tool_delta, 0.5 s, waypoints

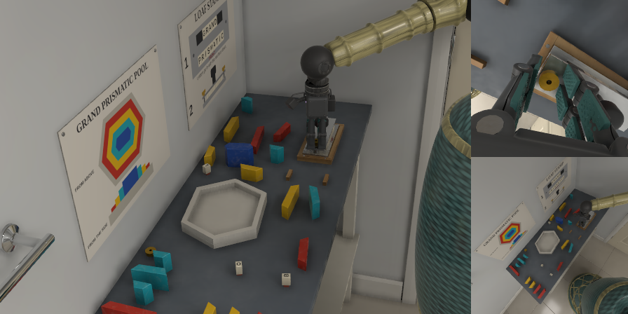R 178 880 1501, 0 100 0, 7 0 100, 32. Base. Camera 1791, -3 52 85, 100 5 0

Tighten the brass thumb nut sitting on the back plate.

R501500500500500490481 B500500500
